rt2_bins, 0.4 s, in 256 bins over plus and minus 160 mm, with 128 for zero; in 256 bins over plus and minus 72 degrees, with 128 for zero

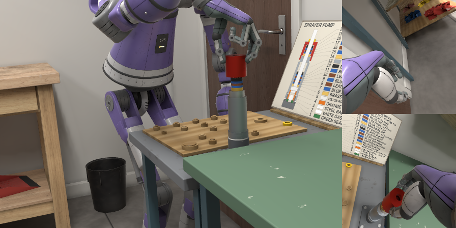R 650 -247 1011, -1 1 -100, 68 73 0, 40, tips 15 19 124, 24 74 126, 6 73 125, -10 43 55. L 197 276 435, 0 0 -100, -100 1 0, 34, tips 15 -22 124, 21 -72 125, 4 -71 126, -12 -72 122. Base. Camera 1365 -990 1121, -78 59 -22, 62 78 -7

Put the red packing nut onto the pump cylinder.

0 128 128 125 128 128 128 188 128 128 128 128 128 128 128 128 128 128 128 128 128 128 128 128 128 128 164 128 128 128 128 128 128 128 128 128 128 128 128 128 128 128
